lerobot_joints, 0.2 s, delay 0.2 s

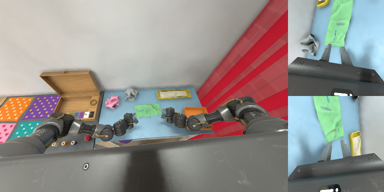R joints 46 42 -120 104 30 -45 -6, 435 -203 81, 64 26 -72, 75 2 67, 30. L joints 42 25 -118 99 33 -48 -5, 418 48 78, 62 -41 -68, -75 -3 -66, 30. Torso joints 916. Base. Head -5 57. Camera 120 -6 838, 54 -5 -84, -9 -100 0
{"right_j1.pos": 45.9, "right_j2.pos": 41.9, "right_j3.pos": -120.3, "right_j4.pos": 104.2, "right_j5.pos": 30.4, "right_j6.pos": -45.2, "right_j7.pos": -6.0, "right_grip.pos": 27, "left_j1.pos": 41.5, "left_j2.pos": 25.1, "left_j3.pos": -117.5, "left_j4.pos": 98.5, "left_j5.pos": 32.8, "left_j6.pos": -48.2, "left_j7.pos": -5.1, "left_grip.pos": 27, "t1.pos": 915.9, "forward.pos": 0.0, "left.pos": 0.0, "turn_left.pos": 0.0, "pan.pos": -4.9, "tilt.pos": 57.0}

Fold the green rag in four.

{"right_j1.pos": 46.3, "right_j2.pos": 42.2, "right_j3.pos": -116.1, "right_j4.pos": 105.0, "right_j5.pos": 21.3, "right_j6.pos": -48.4, "right_j7.pos": 6.9, "right_grip.pos": 30, "left_j1.pos": 42.9, "left_j2.pos": 28.0, "left_j3.pos": -114.3, "left_j4.pos": 101.8, "left_j5.pos": 25.2, "left_j6.pos": -50.2, "left_j7.pos": 4.6, "left_grip.pos": 27, "t1.pos": 915.6, "forward.pos": 0.0, "left.pos": 0.0, "turn_left.pos": 0.0, "pan.pos": -4.8, "tilt.pos": 57.0}
